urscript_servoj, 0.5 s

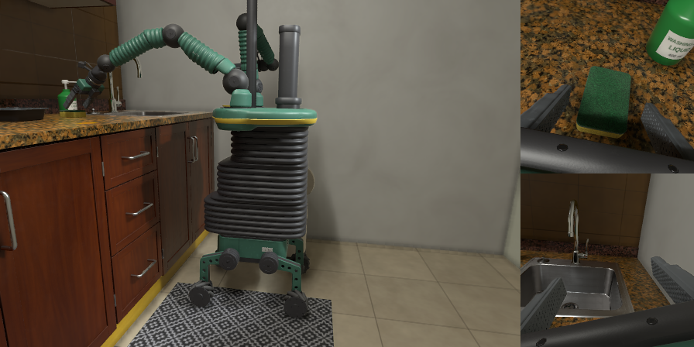R joints 117 -18 2 148 74 103 28, 239 -410 1171, 99 -8 -7, -5 -95 31, 110. L joints 6 48 -1 69 43 21 127, 793 213 954, 73 -14 -67, -19 -98 0, 92. Torso joints 558. Base. Camera -269 1582 992, 15 -96 -22, -99 -16 1
servoj([2.0371, -0.3133, 0.0304, 2.5827, 1.2891, 1.8021, 0.4941]) # right
rq_move(0) # right
servoj([0.1068, 0.8404, -0.0224, 1.2121, 0.7564, 0.3691, 2.2222]) # left
rq_move(42) # left
set_torso([0.558])
set_base([0.000, 0.000, 0.0000])

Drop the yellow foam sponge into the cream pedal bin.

servoj([2.0372, -0.3128, 0.0294, 2.5822, 1.2883, 1.8027, 0.4925]) # right
servoj([0.0777, 0.9779, -0.0549, 1.0578, 0.7506, 0.3768, 2.2668]) # left
set_base([0.000, 0.000, 0.0001])
